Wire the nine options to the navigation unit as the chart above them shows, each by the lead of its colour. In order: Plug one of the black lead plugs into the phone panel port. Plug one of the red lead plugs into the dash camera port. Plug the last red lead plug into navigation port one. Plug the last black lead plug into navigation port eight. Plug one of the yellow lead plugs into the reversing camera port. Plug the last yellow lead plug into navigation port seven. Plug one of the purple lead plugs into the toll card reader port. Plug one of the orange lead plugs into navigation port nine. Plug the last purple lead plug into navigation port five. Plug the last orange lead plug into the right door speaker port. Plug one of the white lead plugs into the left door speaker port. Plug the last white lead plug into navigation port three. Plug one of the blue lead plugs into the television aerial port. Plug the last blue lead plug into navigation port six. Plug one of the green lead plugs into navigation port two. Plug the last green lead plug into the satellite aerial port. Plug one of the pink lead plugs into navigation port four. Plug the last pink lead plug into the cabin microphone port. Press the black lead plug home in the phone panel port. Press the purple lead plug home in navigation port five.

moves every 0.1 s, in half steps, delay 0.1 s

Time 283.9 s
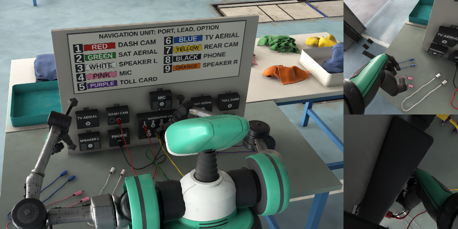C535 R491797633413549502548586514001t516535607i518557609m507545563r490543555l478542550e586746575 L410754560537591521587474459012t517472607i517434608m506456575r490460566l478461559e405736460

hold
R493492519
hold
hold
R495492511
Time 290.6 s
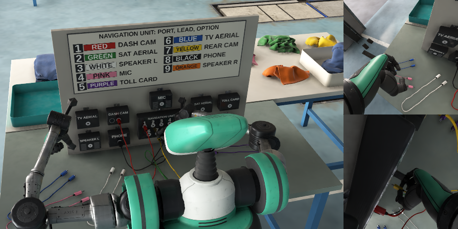C535 R493797628412547502547587516001t518535607i518557609m507545563r490543555l478542550e593746574 L410754561537591521587474459012t517472607i517434608m506456575r490460566l478461559e405736460

R508500469
R505500481
hold
hold
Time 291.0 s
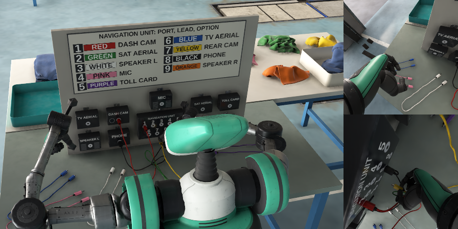C535 R495797621412547502547587517001t518535607i518557609m507545563r490543555l478542550e598745574 L410754561537591521587474459012t517472607i517434608m506456575r490460566l478461559e405736460

hold
R495500513
R492500525
R491500529
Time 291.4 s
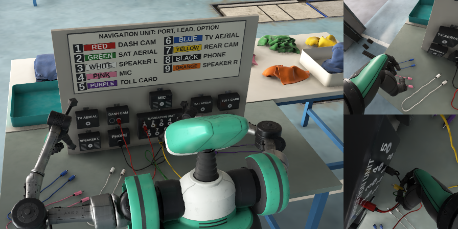C535 R494797623412547502547587516001t518535607i518557609m507545563r490543555l478542550e597745574 L410754561537591521587474459012t517472607i517434608m506456575r490460566l478461559e405736460

R493500527500502498500
R492498523
R495498521500500500500
R497498514
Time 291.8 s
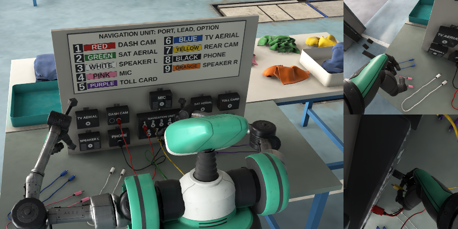C535 R492797628412548502548586516001t518535607i518557609m507545563r490543555l478542550e592745574 L410754561537591521587474459012t517472607i517434608m506456575r490460566l478461559e405736460

hold
hold
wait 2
R499498504
R498498508
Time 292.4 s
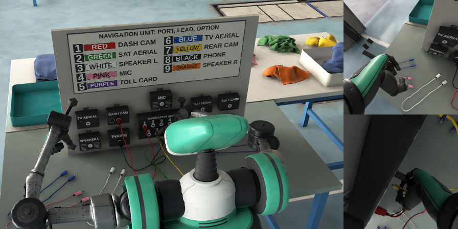C535 R492797629412548502547587516001t518535607i518557609m507545563r490543555l478542550e591746575 L410754561537591521587474459012t517472607i517434608m506456575r490460566l478461559e405736460

R498498510
R498498510
R496498509
R495498511
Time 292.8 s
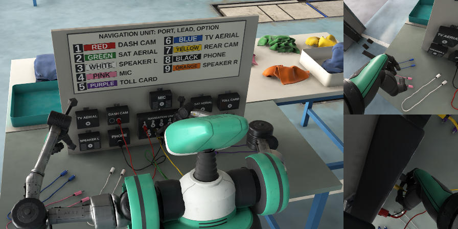C535 R492797631412548502547587516001t518535607i518557609m507545563r490543555l478542550e589746575 L410754561537591521587474459012t517472607i517434608m506456575r490460566l478461559e405736460

R495498511
R495496513
R495496513
R495494513
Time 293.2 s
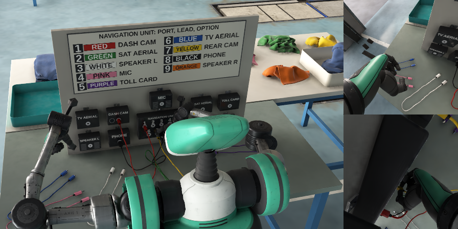C535 R491797632412548502548587516001t517535607i518557609m507545563r490543555l478542550e588746575 L410754560537591521587474459012t517472607i517434608m506456575r490460566l478461559e405736460

R497494514502500500500
R497492514
R496492516
hold
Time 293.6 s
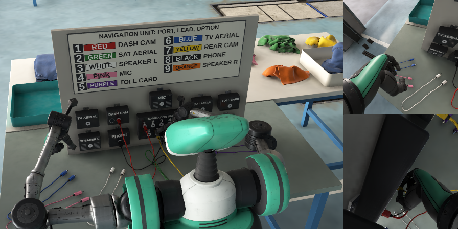C535 R491797632412548502548586516001t517535607i518557609m507545563r490543555l478542550e587746575 L410754560537591521587474459012t517472607i517434608m506456575r490460566l478461559e405736460

R496492517
R495492519
R494492517
R494492515
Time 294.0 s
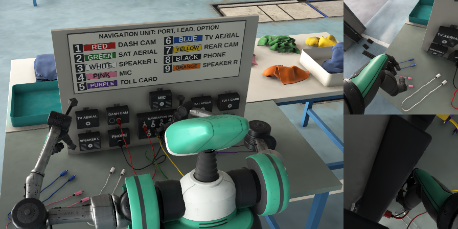C535 R491797633412548502548586515001t517535607i518557609m507545563r490543555l478542550e587746575 L410754560537591521587474459012t517472607i517434608m506456575r490460566l478461559e405736460

hold
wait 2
R494492517
hold
R493492519
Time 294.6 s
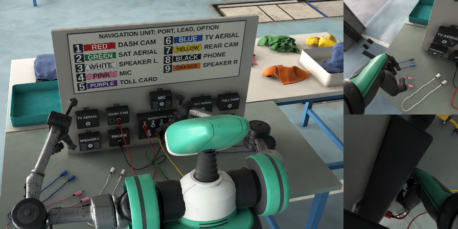C535 R491797633412548502548586515001t517535607i518557609m507545563r490543555l478542550e586746575 L410754560537591521587474459012t517472607i517434608m506456575r490460566l478461559e405736460

R493492521
hold
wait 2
R495494513
R499496506
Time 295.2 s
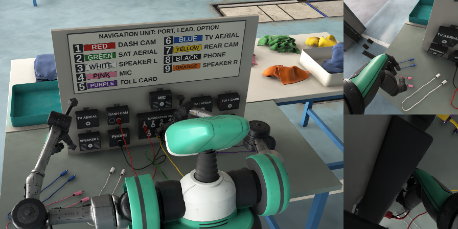C535 R491797633413548503548586515001t516535607i518557609m507545563r490543555l478542550e586746575 L410754560537591521587474459012t517472607i517434608m506456575r490460566l478461559e405736460

R500498498
R502498490
R503498478
R506498467
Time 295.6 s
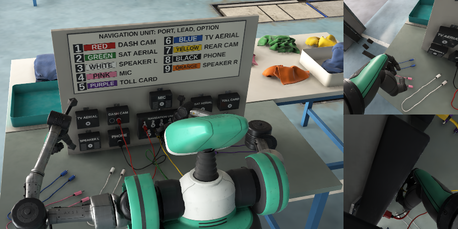C535 R492797633412548503548587516001t518535607i518557609m507545563r490543555l478542550e588746575 L410754561537591521587474459012t517472607i517434608m506456575r490460566l478461559e405736460

R510498459
R513498458
R512500462
R508502467
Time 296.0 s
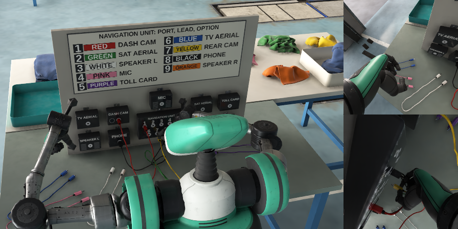C535 R493797625412548502547587516001t518535607i518557609m507545563r490543555l478542550e594745574 L410754560537591521587474459012t517472607i517434608m506456575r490460566l478461559e405736460

R505500481
hold
hold
hold
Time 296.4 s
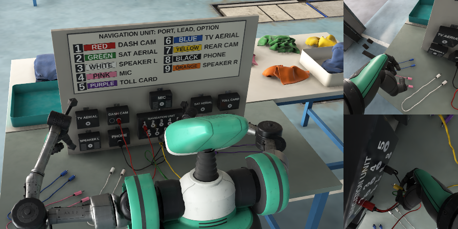C535 R495797621412548502547587516001t518535607i518557609m507545563r490543555l478542550e598745574 L410754561537591521587474459012t517472607i517434608m506456575r490460566l478461559e405736460

R505502472
R511504447500500498500
R521504435505502489500
R524502436508502477500
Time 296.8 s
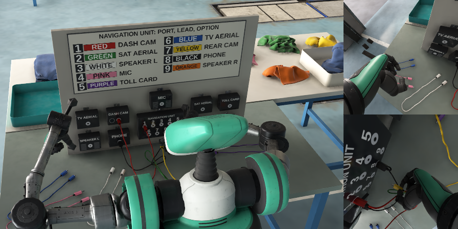C535 R496798614413549503549586517001t518535607i518557609m507545563r490543555l478542550e601745573 L410754561537591521587474459012t517472607i517434608m506456575r490460566l478461559e405736460

R526506447511502464500e488464505
R529508460514502452500
R529508466516504446500
R529510466516504444500
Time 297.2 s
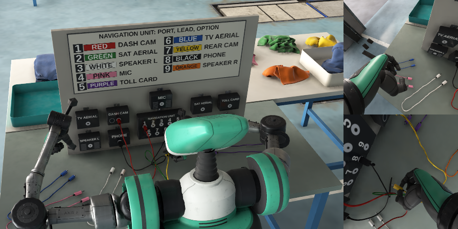C535 R503800604429570509570567523001t518535607i518557609m507545563r490543555l478542550e600739573 L410754561537591521587474459012t517472607i517434608m506456575r490460566l478461559e405736460

R529510466516504444500
R529508466514504446500
R528510464514504446500
R527512466514504446500e420474498
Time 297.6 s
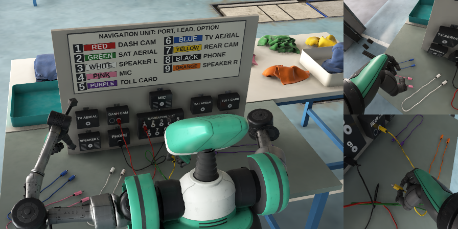C535 R510802597461590520590533527001t518535607i518557609m507545563r490543555l478542550e588733575 L410754561537591521587474459012t517472607i517434608m506456575r490460566l478461559e405736460

R522518470512504453500e419474494
R518522480509504463500e436488492
R511532488506502477500
R506542493
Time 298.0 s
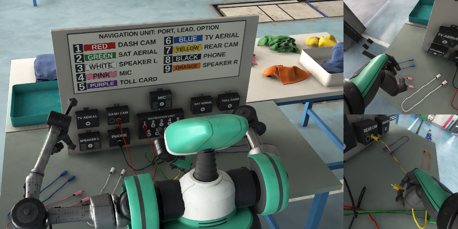C535 R516807592490596528597503526001t518535607i518557609m507545563r490543555l478542550e574729574 L410754561537591521587474459012t517472607i517434608m506456575r490460566l478461559e405736460

R502544499501502496500
R502540500t502517490i504483489
R500524500500500500500t500506497i501494497
Rt500499500i500501500
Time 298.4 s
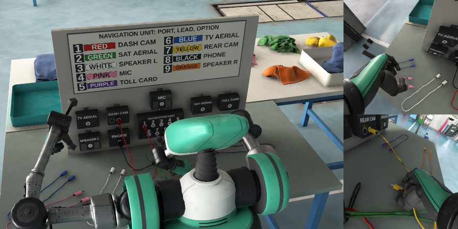C535 R517816592493596528597499525001t518535607i518556609m507545563r490543555l478542550e570734574 L410754561537591521587474459012t517472607i517434608m506456575r490460566l478461559e405736460

Rt500499500
Rt500498500i500502500
Rt500497500i500502500
Rt500494500i499507499m500500502r500499501l500499501
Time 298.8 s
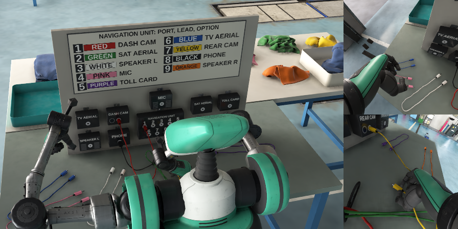C535 R517816592493596528597500525004t518533607i518559609m507545563r490543555l478542550e570735574 L410754561537591521587474459012t517472607i517434608m506456575r490460566l478461559e405736460

Rt499489499i499513498m500499506r500497503l501497503
Rt499491500i499511498r500499505l500499504
Rt499497499i499505499m500500506r500499504l500499503
R500496500t500504500i500496500m499500506r500499508l500500507
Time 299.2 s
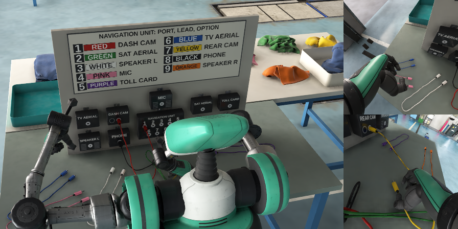C535 R517816592493596528597500525020t517522607i517571607m507544569r490541559l478540554e570735574 L410754561537591521587474459012t517472607i517434608m506456575r490460566l478461559e405736460

R500474500t500503499i500497500r500499506l501499505
R500448498t500509497i501492497m500500501r500500502l501500502
R503428488t500503500i500498500m500500501r500500501l500500501
R505422481t500504499i501495498m500500499r500500499l500500499
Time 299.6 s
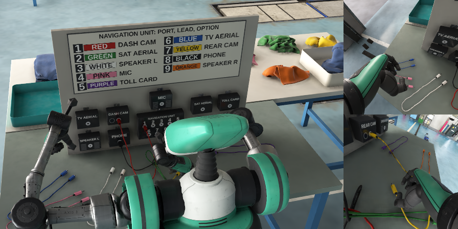C535 R517809591492596529597500525011t517529605i518565606m506544573r490540565l479539558e571732574 L410754561537591521587474459012t517472607i517434608m506456575r490460566l478461559e405736460

R508430477t500497502i499502502m500500501r500500501l500500501e510444494
R505444479t500499500i500498500e501442490
R503468486t500498501i499502502
Ri500501500
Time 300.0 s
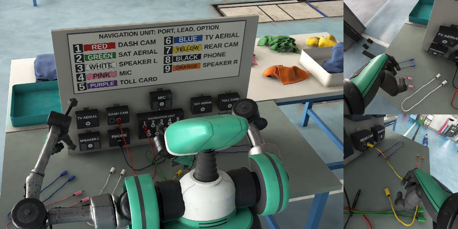C535 R518795587492595529597500526011t517528606i518564607m506544574r490540566l479539559e573721573 L410754561537591521587474459012t517472607i517434608m506456575r490460566l478461559e405736460

hold
R500500500i500501500
R498500500500502500500
R494498499500512500500
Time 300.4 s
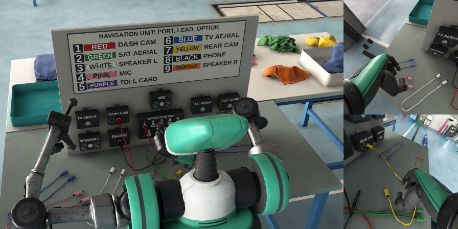C535 R518795587493596528597500525012t517528606i518566608m506544574r490540566l479539559e573720573 L410754561537591521587474459012t517472607i517434608m506456575r490460566l478461559e405736460

R490498499500526500500e474500496
R485498502502540500500e455490489
R480496505504548501500e453496488
R477496502502552500500e452504488
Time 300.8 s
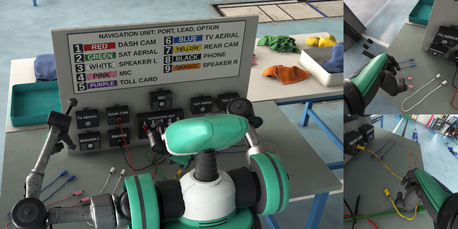C535 R516795587499595530600500504012t517528606i517566608m506544574r490540566l479539559e568719571 L410754561537591521587474459012t517472607i517434608m506456575r490460566l478461559e405736460

R477498500502554500500e454506486
R478500497502554500500e459524492
R479508495502550500500e471546499
R485538494502538500500e483568504
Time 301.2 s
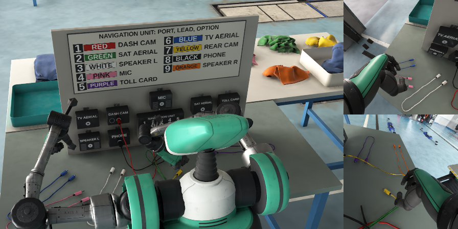C535 R511794587511595530594500465012t517528606i517566608m506544574r490540566l479539559e558722569 L410754561537591521587474459012t517472607i517434608m506456575r490460566l478461559e405736460

R491566496502522500500e486582505
R496570499502510500500e491574502
R498558500e498558500
R500530500
